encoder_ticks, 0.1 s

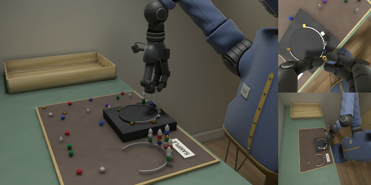R joints 142 29 -108 129 -66 40 -35, 508 -51 892, -1 0 -100, -67 -74 0, 2, tips 0 -14 159, 15 12 160, -15 9 159. Torso joints 336. Base. Camera 767 856 1262, -20 -91 -37, -98 22 0
3662,2373,823,3520,1293,2505,1646,2,0,-14,159,15,12,160,-15,9,159,336,0,0,2048

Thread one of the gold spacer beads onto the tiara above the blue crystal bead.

3660,2373,822,3521,1293,2502,1646,0,0,-12,157,15,9,159,-15,9,159,335,0,0,2048
